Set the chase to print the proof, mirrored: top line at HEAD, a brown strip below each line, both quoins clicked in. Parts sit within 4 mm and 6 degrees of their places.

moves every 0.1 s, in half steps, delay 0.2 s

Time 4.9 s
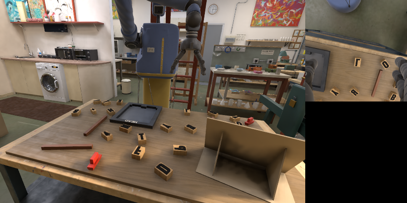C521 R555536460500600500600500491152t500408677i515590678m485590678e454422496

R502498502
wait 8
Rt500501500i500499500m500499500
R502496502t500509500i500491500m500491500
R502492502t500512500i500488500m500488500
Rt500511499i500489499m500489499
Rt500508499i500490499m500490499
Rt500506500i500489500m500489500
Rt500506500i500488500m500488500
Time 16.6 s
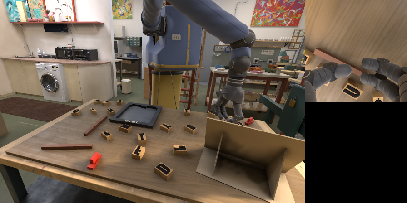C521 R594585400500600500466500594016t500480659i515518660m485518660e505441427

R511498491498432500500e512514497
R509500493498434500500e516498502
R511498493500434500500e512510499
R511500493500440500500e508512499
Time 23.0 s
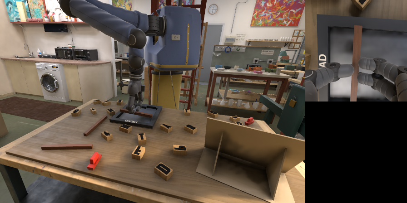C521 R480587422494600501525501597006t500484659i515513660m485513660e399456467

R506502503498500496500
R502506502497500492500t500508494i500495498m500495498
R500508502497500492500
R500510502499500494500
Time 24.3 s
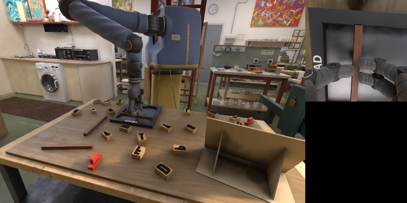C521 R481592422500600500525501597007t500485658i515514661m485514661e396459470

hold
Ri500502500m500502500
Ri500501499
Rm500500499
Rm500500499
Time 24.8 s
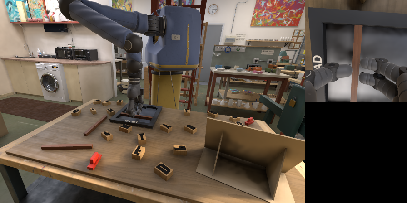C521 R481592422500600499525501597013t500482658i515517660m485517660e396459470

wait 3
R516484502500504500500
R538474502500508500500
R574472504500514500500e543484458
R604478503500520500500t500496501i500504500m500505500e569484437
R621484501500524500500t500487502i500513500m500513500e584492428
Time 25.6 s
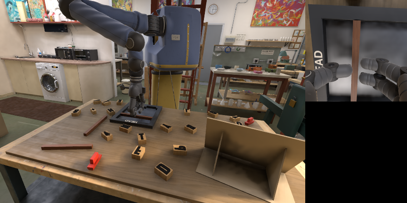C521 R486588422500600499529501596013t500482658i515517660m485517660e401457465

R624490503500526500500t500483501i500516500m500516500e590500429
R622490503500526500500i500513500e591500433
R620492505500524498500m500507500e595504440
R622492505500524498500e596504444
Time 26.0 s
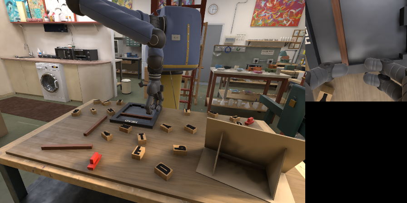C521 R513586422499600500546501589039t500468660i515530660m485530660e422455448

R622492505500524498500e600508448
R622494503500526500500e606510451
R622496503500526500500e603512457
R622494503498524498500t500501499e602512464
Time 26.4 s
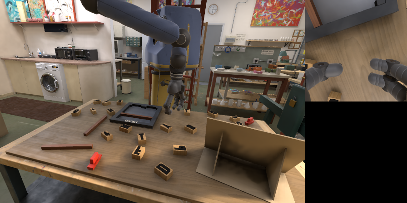C521 R539585422500600500562500578048t500464659i515534660m485534660e445456436

R622498505498524498500e604516469
R622498503500524500500e610516471
R622498503500526500500e609516477
R622498503498526500500e609518481
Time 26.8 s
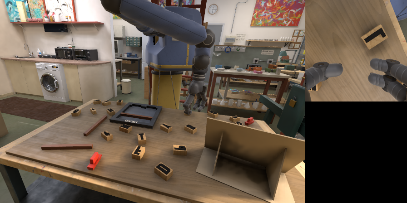C521 R566585422500600500576500565047t500465658i515534660m485534660e471458428

R620498505498524500500e606520487
R622498503498524498500e617492494
R620504505498524498500e619486500
R608500501498522500500e606496505
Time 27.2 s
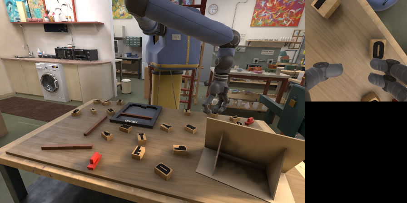C521 R594585422499600500588500548047t500465658i515534660m485534660e497460425

R590508503500518500500
R558510502498512498500
R530508501498506498500
R510502501
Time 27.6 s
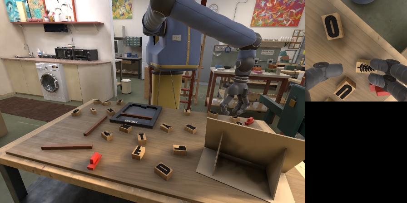C521 R616586422499600501594501534047t500465658i515534660m485534660e516461426

R504498502
hold
hold
R501504506
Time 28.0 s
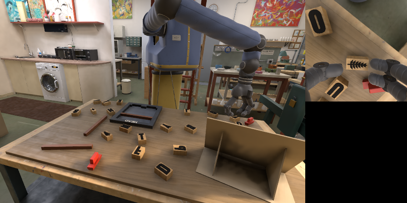C521 R618587422500600500595500533047t500465658i515534660m485534660e517462426

R503510508
R501512506500502500500
R502510502t500503500i500496500m500496500
R502506502t500504500i500495500m500495500
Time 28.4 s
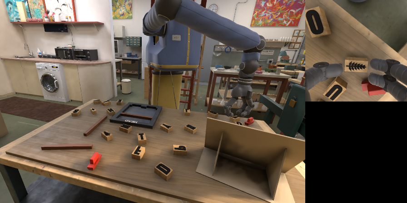C521 R618589423500600500595500533047t500465658i515534660m485534660e518463426

R502504504i500495500m500495500
R500500502i500499500m500499500
Rt500503499i500498499m500498499
R502498502t500507498i500495498m500495498
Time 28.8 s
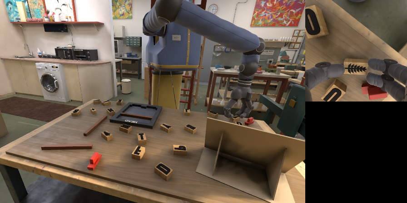C521 R618591423500600500595500532039t500469658i515530660m485530660e518464426

Rt500511497i500492497m500492497
Rt500510496i500492497m500491497
Rt500511496i500491497
hold
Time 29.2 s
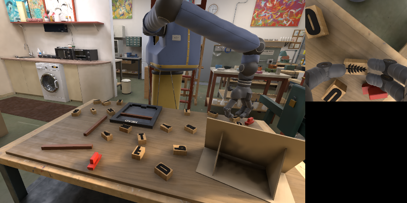C521 R618591423500600500595500532037t500470658i515529660m485529660e518464426

hold
R486480503500506500500
R466462500500514500500
R434456499500526500500e426474492
R405462500500538500500e414450497
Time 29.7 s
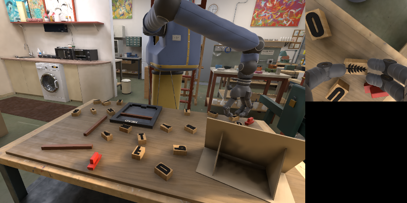C521 R614587423500600500596500527037t500470659i515529660m485529660e513462425

R390472498500544500500e401456500
R386486498502546500500e393488503
R386490496502546500500e389502506
R388498498502546502500e388510510
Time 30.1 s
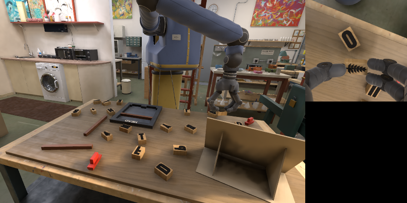C521 R591581422501600499600499496037t500470659i515529660m485529660e491454425

R388496498500546502500e388506516
R388496498500544502500e389506521
R388494498500544502500e391508525
R388496498502546500500e386510532
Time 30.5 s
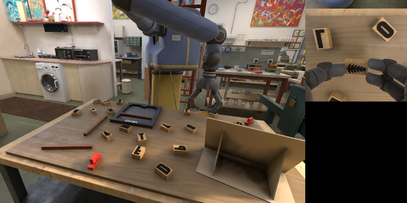C521 R566581421500600499592499461037t500470659i515529660m485529660e466455429

R388500498502546500500e392512537
R386498498500546502500e395510541
R388498498500546502500e399508546
R388500498500546502500e396510551
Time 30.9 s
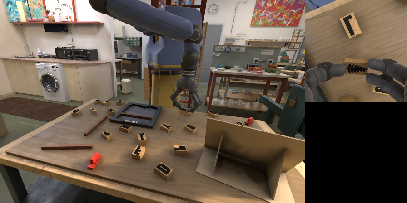C521 R540580420501600500573499432037t500470659i515529660m485529660e441456438

R388498498500544502500e400508556
R388498498500544502500e403510560
R388498498500546500500e405510566
R388498498500546500500
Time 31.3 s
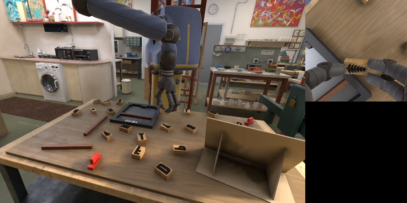C521 R515581420500600500545500411037t500470659i515529660m485529660e418458450

R388500498500546502500
R388502498500546502500
R388500496500544502500e426508573
R390500498500544502500e434508572
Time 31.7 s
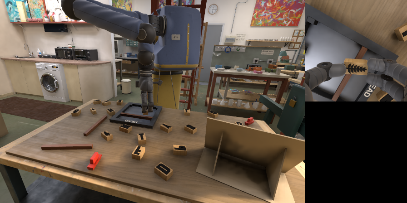C521 R489582419501600500511500401037t500470659i515529660m485529660e399461467

R402500498500540502500e441510566
R416502499500534502500e454510555
R446500500500522502500
R474500501500512502500
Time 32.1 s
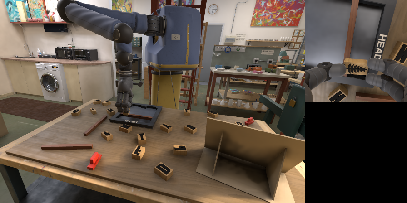C521 R467582418501600500480500402037t500470659i515529660m485529660e386462481

R494498499
R500498502
hold
hold
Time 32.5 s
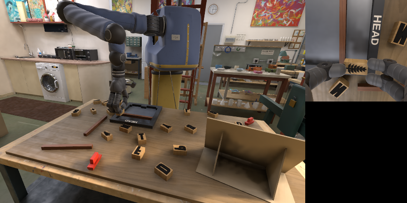C521 R463583418500600500475500403037t500470659i515529660m485529660e385463483

R504498502500500498500
R506502501500498498500
R504510500500498498500
R502518502
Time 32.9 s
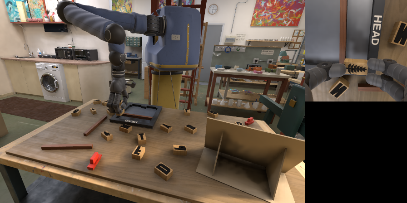C521 R463583418501600500475500403037t500470659i515529660m485529660e384463484

R498520504t500511494
R498518504
R498512504
R498506504t500509496i500493498m500493498
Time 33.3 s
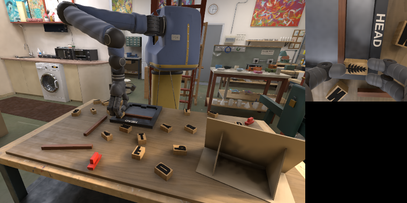C521 R463588418501600500476501403037t500470659i515529660m485529660e385465483

Rt500503498i500498499m500498499
Rt500499500i500501500m500501500
R498498502t500497501i500502500m500502500
Rt500496501i500503500m500503500
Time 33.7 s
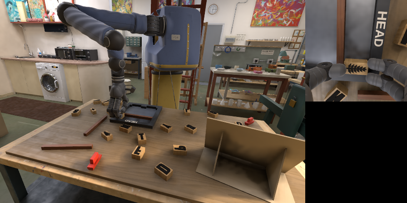C521 R463589418501600500476500403037t500470658i515530660m485530660e385465483

Ri500502500m500502500
Rt500498500
Rt500498500
hold
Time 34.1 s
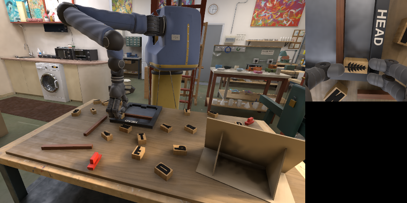C521 R462589418501600500476500403043t500467659i515532660m485532660e384465484

hold
Rt500501500
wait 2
R504486500
R507476495t500499500
R517472468500502502500
R531476437t500498500i500502500m500502500e542484446
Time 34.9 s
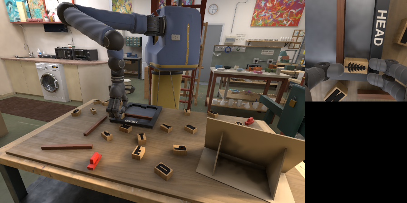C521 R463588417501600500476500403043t500467659i515532660m485532660e385465483

R543484412500502502500e560484428
R549492399e573492421
R551496395500502502500e579498420
R549494395498504500500e580498426
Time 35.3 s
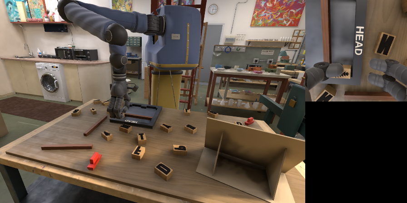C521 R470584402500600500474501403046t500465659i515534660m485534660e397462468

R549496397498504500500e584500428
R549498397e584506432
R551498395496502502500e591510433
R551502397496504502500e597510436
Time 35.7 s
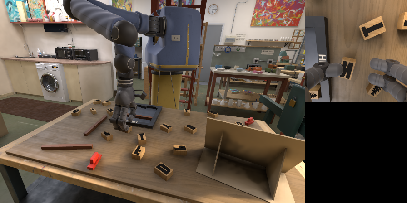C521 R480584378500600501472501404047t500465659i515534660m485534660e415461452

R544504408e592516445
R536504423e581518456
R523508450498502500500e557518470
R513504475
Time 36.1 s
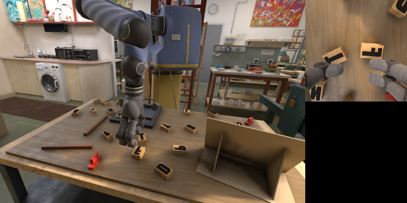C521 R490585356500600501470501405047t500465659i515534660m485534660e435463440

hold
R500498502
hold
hold
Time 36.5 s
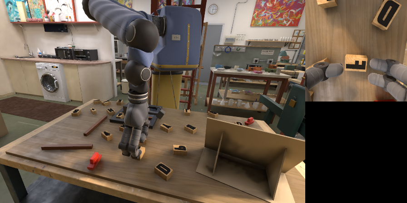C521 R493587350500600501469501405047t500465659i515534660m485534660e439464438

R504504504
R506512505
R504512504
R502510502t500503500i500495500m500497500
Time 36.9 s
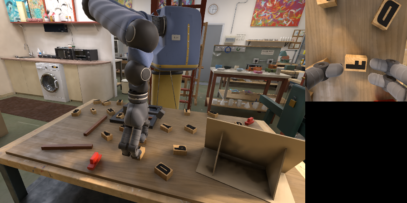C521 R493588350500600500470500405047t500465659i515534660m485534660e439465438

R502506502t500504500m500496500
R502502504t500503500i500495500m500495500
Rt500502500i500499500m500498500
Rt500504499i500497499m500498499
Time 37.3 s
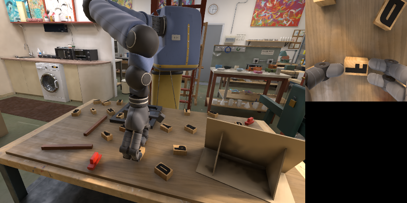C521 R493591350500600500470500405040t500468659i515530660m485531660e439466438

Rt500508497i500494498m500495498
Rt500512495i500491496m500491496
hold
Rt500512495i500490496
R502496502
hold
R500492504
R497478514
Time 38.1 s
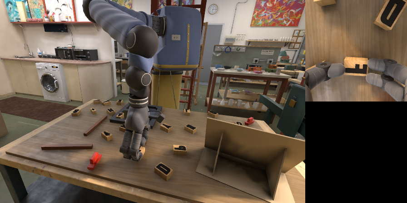C521 R493590350500600500470500405039t500468659i515530660m485530660e439466438

R493460531
R482450558e449474527
R473450584500498500500e425472542
R468466597e421488548
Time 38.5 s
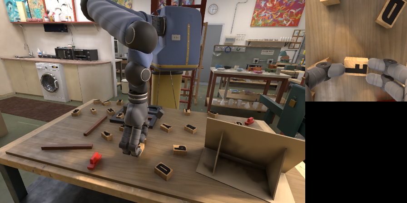C521 R492585355500600500470500405039t500468659i515530660m485530660e431462442

R467486599502498500500e429496547
R468496597502496500500
R470498597
R469496599502498500500
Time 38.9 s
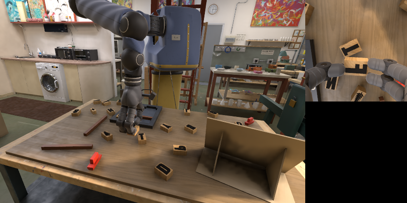C521 R484580375500600499471499404039t500468659i515530660m485530660e413459454

R467498601502498500500e436506556
R467502601502498500500e440508556
R468504597e444510556
R471506587504498500500e450508551
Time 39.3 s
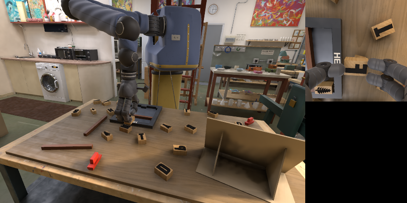C521 R477580396500600498473498404039t500468659i515530660m485530660e398460467

R478506574
R487508549502498500500
R493508525
R499502510
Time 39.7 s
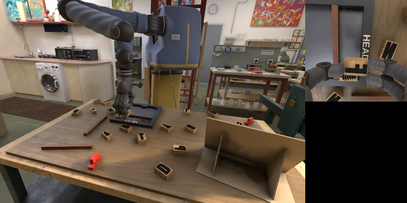C521 R471582414500600499474499403039t500468659i515530660m485530660e390462477

R502498504
hold
hold
R502500502502500498500
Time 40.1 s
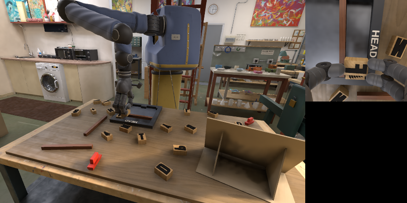C521 R470583416500600500475500403039t500468659i515530660m485530660e389462478

R502506502
R500512502500498498500
R500516502500500498500
R498518502502500498500
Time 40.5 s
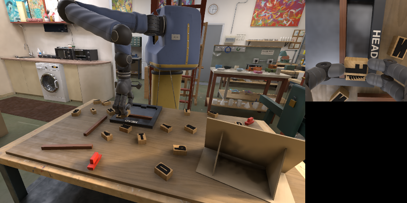C521 R470585416501600501475501403039t500468659i515530660m485530660e389463478

R498518502
R498512504
R498506504t500510496i500492497m500493498
R498500504t500503498i500497499m500498499
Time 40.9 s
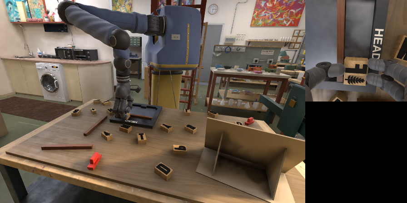C521 R470589416502600502476503403039t500468659i515530660m485530660e389465477

Rt500499500i500501500m500501500
Rt500498500i500502500m500502500
Rt500497500i500503500m500503500
Ri500502500m500502500
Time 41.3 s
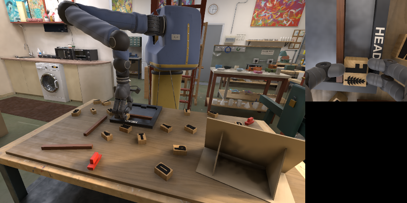C521 R469590416502600502475502403040t500468659i515531661m485531660e389465478

Rt500499500
hold
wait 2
R502486504
R499474512
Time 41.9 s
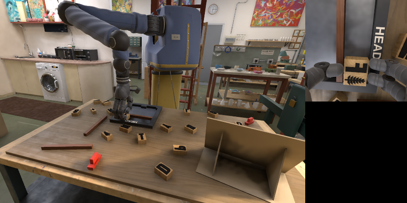C521 R469589416502600502475502403044t500466659i515532661m485533660e389465478

R490472537498496502500
R481476566496490504500t500499500i500502500m500502500e465498549
R472482592498488504500e455502564
R467488603500488502500e445510579
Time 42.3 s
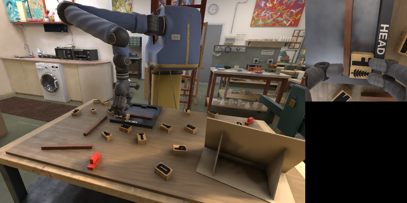C521 R467585424501600500479500402045t500466659i515533661m485533660e384464484

R467496607500486500500e449514587
R465502607502484500500e448518589
R467504607502486500500e452522595
R467504605502486500500
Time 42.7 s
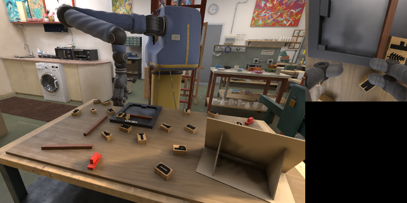C521 R459584446500600499490499401047t500465659i515534661m485534660e373467503

R470506595502488500500
R475506582502490500500
R484508555502492500500
R493508527
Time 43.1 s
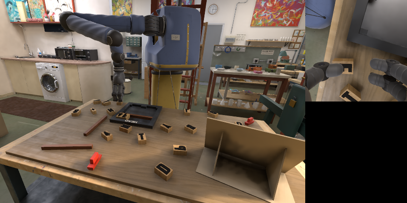C521 R452586467500600499499499400047t500465659i515534661m485534660e365471522

R499504510
hold
hold
hold
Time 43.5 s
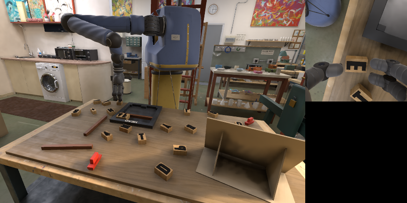C521 R451587471500600500501500400047t500465659i515534661m485534660e364471525

hold
hold
R500498500
hold
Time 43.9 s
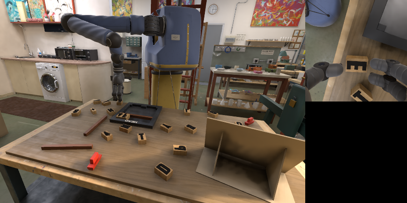C521 R451587471500600500501500400047t500465659i515534661m485534660e364471526

hold
hold
R502504504
R502512504
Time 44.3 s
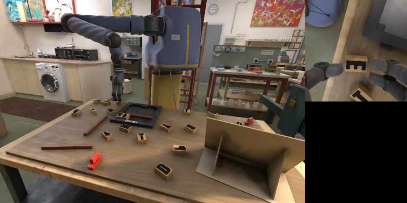C521 R451587470500600500501500400047t500465659i515534661m485534660e364471526

R502514502
R502510500t500503499i500496499m500496499
R502504502
R502502504t500503500i500495500m500495500
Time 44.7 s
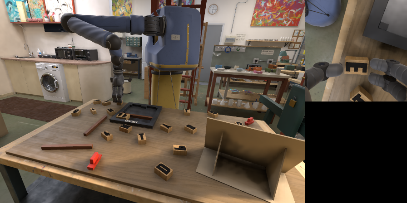C521 R450591470500600500500500400046t500465659i515534660m485534660e364472524

Rt500505500i500495500m500495500
R502496502t500502500i500499500m500499500
Rt500504498i500499499m500499499
Ri500498499
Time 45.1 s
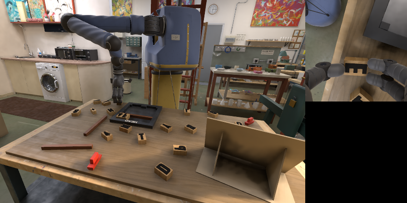C521 R450591471500600500501500400039t500468659i515530660m485530660e364472525

Rt500505498i500496499m500496499
Ri500495498
Rt500505498m500495498
Rt500506498
